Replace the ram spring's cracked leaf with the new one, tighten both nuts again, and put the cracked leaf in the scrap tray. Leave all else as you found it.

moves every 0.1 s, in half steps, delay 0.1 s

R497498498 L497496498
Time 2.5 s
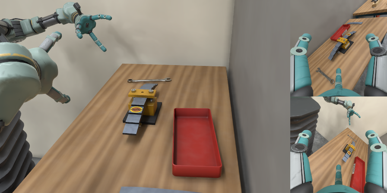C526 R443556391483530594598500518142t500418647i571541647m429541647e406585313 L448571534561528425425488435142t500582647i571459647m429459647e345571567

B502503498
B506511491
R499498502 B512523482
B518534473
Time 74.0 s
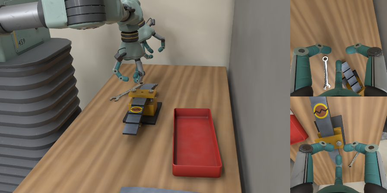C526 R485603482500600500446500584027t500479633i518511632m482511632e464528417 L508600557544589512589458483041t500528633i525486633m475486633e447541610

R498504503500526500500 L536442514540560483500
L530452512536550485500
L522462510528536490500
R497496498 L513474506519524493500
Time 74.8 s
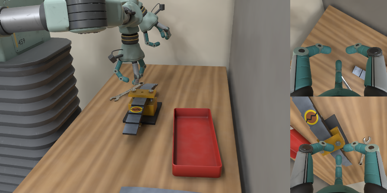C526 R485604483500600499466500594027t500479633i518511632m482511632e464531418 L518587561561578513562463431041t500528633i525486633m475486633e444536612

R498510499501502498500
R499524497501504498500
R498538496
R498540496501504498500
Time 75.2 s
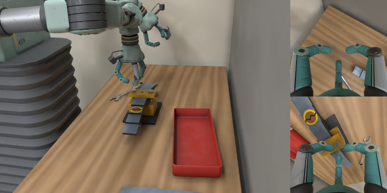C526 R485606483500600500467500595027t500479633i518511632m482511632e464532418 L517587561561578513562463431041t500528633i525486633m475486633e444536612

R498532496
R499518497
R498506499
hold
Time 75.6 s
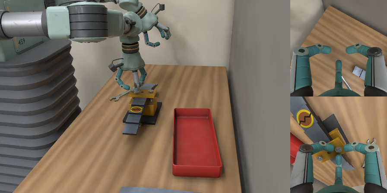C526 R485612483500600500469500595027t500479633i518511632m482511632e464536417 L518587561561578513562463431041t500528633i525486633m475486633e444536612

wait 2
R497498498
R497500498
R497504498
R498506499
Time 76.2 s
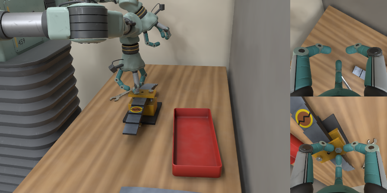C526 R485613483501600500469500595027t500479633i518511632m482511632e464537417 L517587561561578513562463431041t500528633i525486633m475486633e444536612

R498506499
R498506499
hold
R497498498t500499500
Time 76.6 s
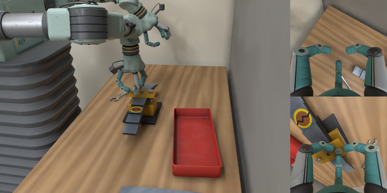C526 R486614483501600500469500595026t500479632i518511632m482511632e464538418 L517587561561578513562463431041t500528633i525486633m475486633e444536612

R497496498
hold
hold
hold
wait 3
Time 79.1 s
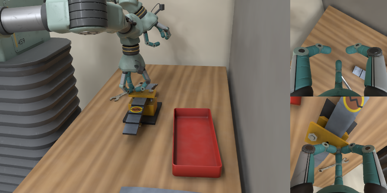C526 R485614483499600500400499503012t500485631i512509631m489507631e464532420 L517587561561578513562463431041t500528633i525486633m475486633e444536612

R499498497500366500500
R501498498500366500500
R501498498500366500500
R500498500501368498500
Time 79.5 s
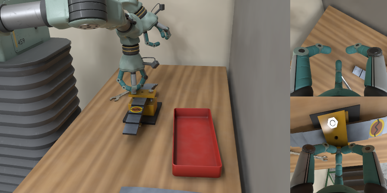C526 R485614483499600500429499430012t500486631i511509631m489507631e464528421 L517587561561578513562463431041t500528633i525486633m475486633e444536612

R500498500501368498500
R500498500500368500500
R500498500500366500500i491494494m509493494
R500498500500366500500
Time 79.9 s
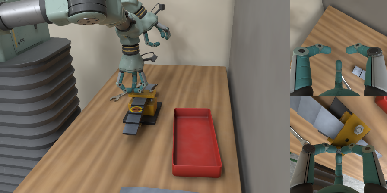C526 R485614483500600499501499400012t500486631i511509631m489507631e464525422 L517587561561578513562463431041t500528633i525486633m475486633e444536612

R499498502500366500500
R499498502500366500500
R499498502500368500500
R499498502502368501500
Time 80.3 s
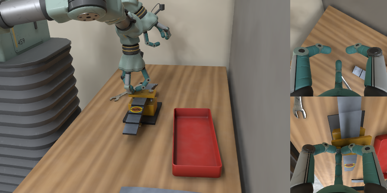C526 R485614483500600499574499432012t500485631i511509631m488507632e464523424 L517587561561578513562463431041t500528633i525486633m475486633e444536612

R497498501502368501500t500506496i492495495m509494494
R497498501500366500500
R497498501500366500500
R497500501500390500500
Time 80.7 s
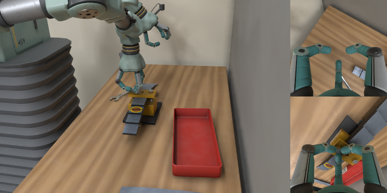C526 R486613483500600500600500506012t500485631i511509631m488506632e463522424 L518587561561578513562463431041t500528633i525486633m475486633e444536612

R496500499500434500500
Ri492497495m508494494
R496500499500494500500
hold
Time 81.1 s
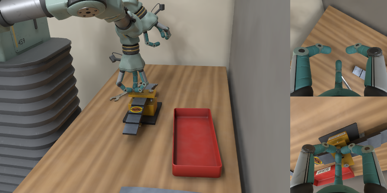C526 R486613483501600500590500544012t500485631i510509631m488506632e463521425 L517587561561578513562463431041t500528633i525486633m475486633e444536612

hold
Rt500503498i496498498m504497497
Rt500500499i500499500m501500500
Rt500498500i501501500m499501500
Rt500497500i503502500m498502500
Rt500496500i503502500m497502500
hold
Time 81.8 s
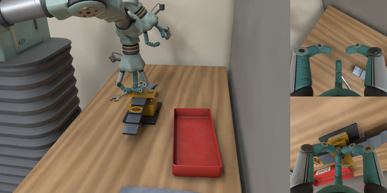C526 R486614483500600500590500544016t500482631i512510631m487507632e463521425 L518587561561578513562463431041t500528633i525486633m475486633e444536612

Rt500499500i502501500m498501500
Ri502500500m498501500
R498496499500524500500t500500501i503499501
R498496499500568500500m498501501
R498498499500606500500
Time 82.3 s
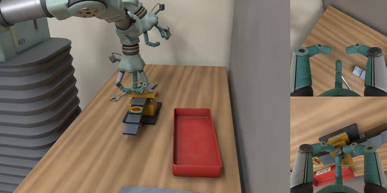C526 R485614483500600500591500541022t500480632i515511632m484509632e463521425 L517587561561578513562463431041t500528633i525486633m475486633e444536612

R497498498500626500500
R497498498500630500500i501500500
R497496498501630498500
R497498498501630498500
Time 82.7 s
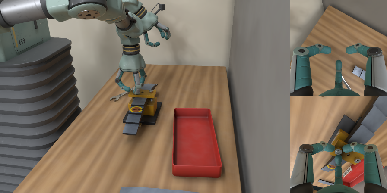C526 R485614483500600499596500473023t500480632i517510632m483509633e464522424 L518587561561578513562463431041t500528633i525486633m475486633e444536612

R497498498500632500500
R497498498500632500500
R498498499500632500500
R497498501500630500500
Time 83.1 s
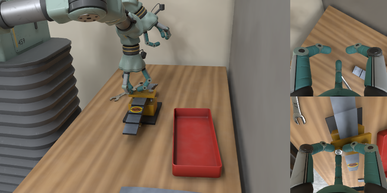C526 R485614483499600500548500412024t500480632i517510632m483510633e464524423 L517587561561578513562463431041t500528633i525486633m475486633e444536612

R496498499500632500500
R497498498500632500500
R497498498500632500500
R497498498500630500500
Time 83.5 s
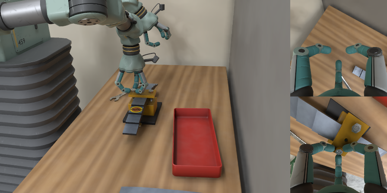C526 R485614483499600500469500405024t500480632i517510632m483510633e464526422 L518587561561578513562463431041t500528633i525486633m475486633e444536612

R497496498498630499500
R497498498498632499500
R498498499500632500500
R498498499500632500500
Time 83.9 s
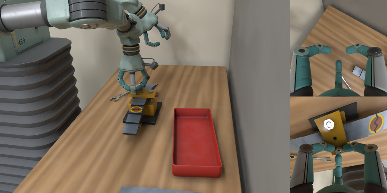C526 R485614483500600500410500456024t500480632i517510632m483510633e464528421 L518587561561578513562463431041t500528633i525486633m475486633e444536612

R497498498500632500500
R496498499500632500500
R496498499500630500500
R498498499500630500500
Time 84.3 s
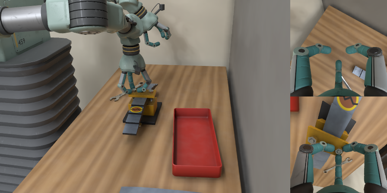C526 R485614483499600500406499534024t500480632i517510632m483510633e464532419 L518587561561578513562463431041t500528633i525486633m475486633e444536612

R497498498500632500500
R497498498500632500500
R497498498498632499500
R498498499498606499500
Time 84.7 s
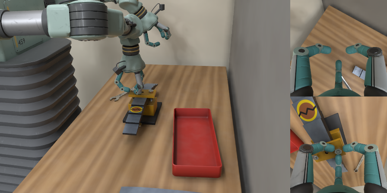C526 R485614483500600501460499591024t500480632i517510632m483510633e464536418 L517587561561578513562463431041t500528633i525486633m475486633e444536612

R498498499500564500500
hold
hold
Rt500505500i496497500m505498500
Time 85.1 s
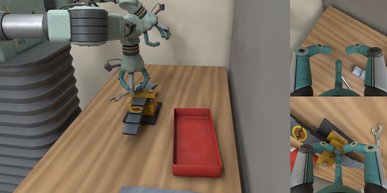C526 R485614483500600500507500600024t500480632i517510632m483510633e464539418 L517587561561578513562463431041t500528633i525486633m475486633e444536612

hold
Rm505498500
Rt500499500i499500500m501500500
Rt500501498i498499498m502498497
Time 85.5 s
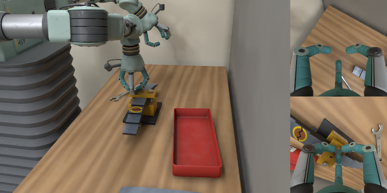C526 R485614483500600500507500600015t500484633i514508632m487508633e464539417 L517587561561578513562463431041t500528633i525486633m475486633e444536612

Rt500503497i495497496m505497496
hold
Rt500503499i497498498m503499498
R497496498501476498500t500503499m503498499
R497496498501434498500
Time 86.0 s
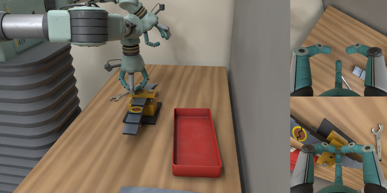C526 R485614483500600500507500600013t500484631i512507631m488507631e464539418 L518587561561578513562463431041t500528633i525486633m475486633e444536612

R497496498500396500500m503498498
R497496501500376500500m504498497
R498496499500370500500t500503498i497497498
R498496499500368500500t500504498i496497498m505498497
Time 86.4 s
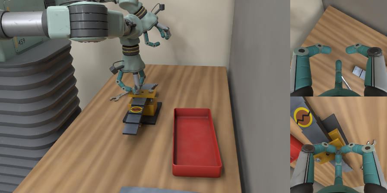C526 R485614483500600500456500590013t500484632i512507631m488507632e464536418 L517587561561578513562463431041t500528633i525486633m475486633e444536612

R498496499501368498500i495497497
R498496499501368498500t500504498m505497497
R498496499501368498500
R498496499500368500500i495496497
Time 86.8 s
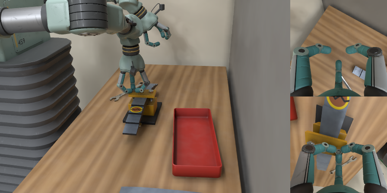C526 R485614483500600501405499531013t500485632i513508631m488507631e464532419 L517587561561578513562463431041t500528633i525486633m475486633e444536612

R498496499500368500500
R497496501500368500500
R497496501500368500500
R497496501500370500500
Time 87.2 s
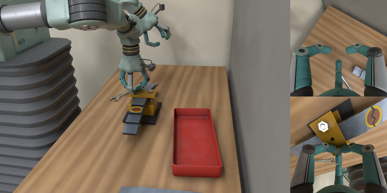C526 R485614483499600500412499452013t500485631i513508632m488507631e464528421 L517587561561578513562463431041t500528633i525486633m475486633e444536612

R497496501501370498500
R497496501501368498500
R497496501500368500500i495495496
R497496501500368500500
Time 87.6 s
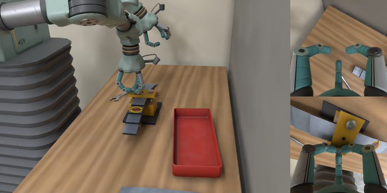C526 R485614483500600500473500404013t500485631i512508632m488507632e464526422 L518587561561578513562463431041t500528633i525486633m475486633e444536612

R497496501500368500500
R497496501500368500500
R497496501500368500500
R497496501500368500500
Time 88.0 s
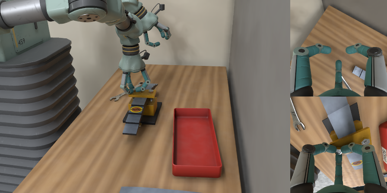C526 R485614483500600500551500414013t500485631i512507631m488507632e464523424 L518587561561578513562463431041t500528633i525486633m475486633e444536612

R497496501500368500500
R496496502500368500500
R496496502500370500500
R494496501500370500500
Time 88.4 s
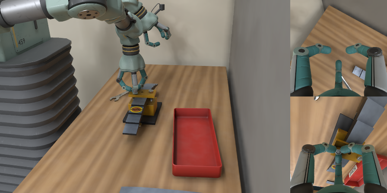C526 R486614483500600499597500477013t500485632i512507631m488507632e463522424 L518587561561578513562463431041t500528633i525486633m475486633e444536613

R496496499500392500500
R496496499500434500500
hold
hold
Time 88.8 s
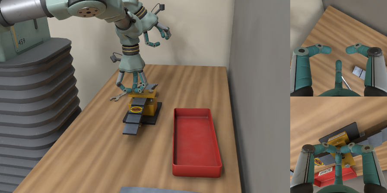C526 R486614483501600500591500542013t500485632i512507631m488507632e463521425 L518587561561578513562463431041t500528633i525486633m475486633e444536613

hold
Rt500503498i497497497m505498497
Rt500501499i499499499m502499499
Rt500499500i501500500m499500500
Rt500498500i502501500m498501500
Rt500497500i503502500m497502500
Rt500497500
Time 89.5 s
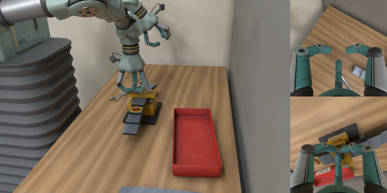C526 R485614483500600500590500544016t500483632i513508631m486508632e463521425 L518587561561578513562463431041t500528633i525486633m475486633e444536612

Rt500498500i502501500
Rm499501500
R498498499500508500500i501501500
R498498499500544500500i502501501m499501500
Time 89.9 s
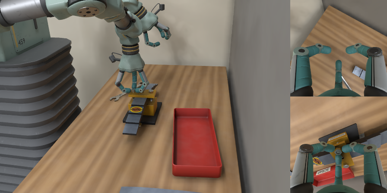C526 R485614483500600500590500544021t500481632i515509631m484509632e463521425 L517587561561578513562463431041t500528633i525486633m475486633e444536612

R497498498500586500500
R497498498500618500500t500499501
R497498498500628500500
R498498499500632500500
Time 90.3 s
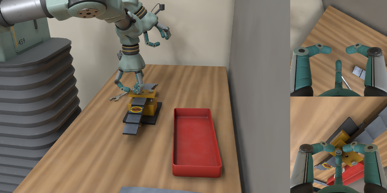C526 R485614483500600499600500493023t500480632i517510632m483510632e463521425 L517587561561578513562463431041t500528633i525486633m475486633e444536612

R498498499500632500500
R497496498501632498500
R497496498501632498500
R497498498500632500500
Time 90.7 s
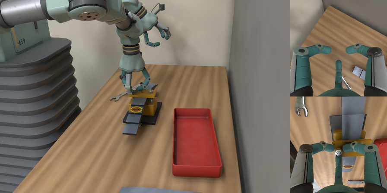C526 R485614483500600500564500423024t500480633i517510632m483510632e464523424 L518587561561578513562463431041t500528633i525486633m475486633e444536612

R497498498500632500500
R497498498500630500500
R498496499500630500500
R498498499500630500500
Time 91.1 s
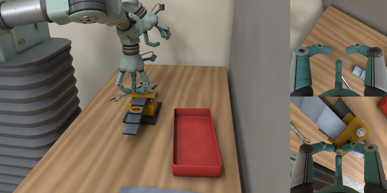C526 R485614483500600500489500401024t500480633i517510632m483510632e464525423 L518587561561578513562463431041t500528633i525486633m475486633e444536612

R497498498500632500500
R496498499500632500500
R497498498500632500500
R497498498500632500500
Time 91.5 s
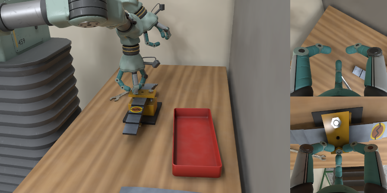C526 R485614483499600500421500439024t500480633i517510632m483510632e464527421 L518587561561578513562463431041t500528633i525486633m475486633e444536612

R498496499500632500500
R497496498500630500500
R498498499498630499500
R497498498500632500500
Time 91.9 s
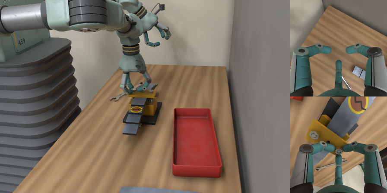C526 R485614483500600501401500515024t500480633i517510632m483510632e464530420 L518587561561578513562463431041t500528633i525486633m475486633e444536612

R496498499500632500500
R497498498500632500500
R498496499500630500500
R498498499500632500500
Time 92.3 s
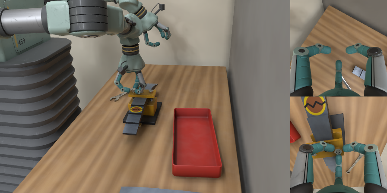C526 R485614483500600500442500581024t500480633i517510632m483510632e464533419 L517587561561578513562463431041t500528633i525486633m475486633e444536612

R497498498500624500500
R497498498500586500500
R497498498500544500500
hold
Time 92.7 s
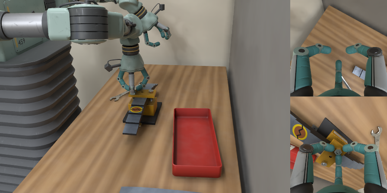C526 R485614483500600500504500600024t500480633i517510632m483510632e464537418 L518587561561578513562463431041t500528633i525486633m475486633e444536612

Rt500505500i497498501m503498501
Ri496498501m504498501
Rt500505500i496497500m504498500
Rt500500499i499499499m501499499
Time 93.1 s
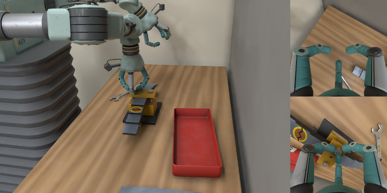C526 R485614483500600500507500600017t500484633i515509633m486509633e464538418 L517587561561578513562463431041t500528633i525486633m475486633e444536612

Rt500501498i497498497m503498497
Rt500503497i495497496m505497496
R497496501500492500500t500503498i496498497m504498497
R498496499500454500500t500504498i497498498
R498496499501412498500t500503499
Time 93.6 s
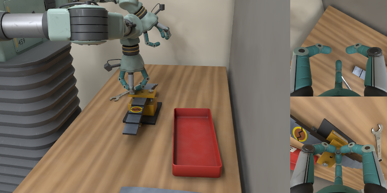C526 R485614483500600500506500600014t500484632i512507631m487507631e464538418 L518587561561578513562463431041t500528633i525486633m475486633e444536612

R498496499501382498500
R498496499500372500500i497498498
R498496499500370500500t500504498i496498498m504498498
R498496499500368500500i495497497m505497497
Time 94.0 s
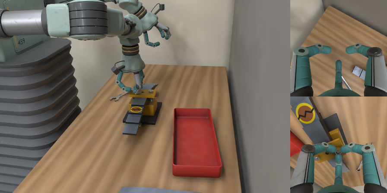C526 R485614483500600500448500585013t500484632i512507631m487507631e464534419 L517587561561578513562463431041t500528633i525486633m475486633e444536612

R497496501500368500500t500505497
R497496501500368500500
R497496501500368500500
R497496501501368498500t500504498i494496496
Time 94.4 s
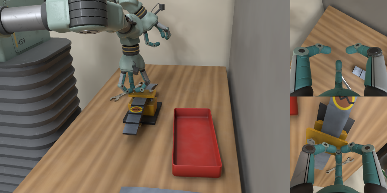C526 R485614483499600500402499521013t500485632i513507631m488507631e464530420 L518587561561578513562463431041t500528633i525486633m475486633e444536612

R497494501501368498500
R497496501500368500500
R497496501500368500500
R497496501500368500500
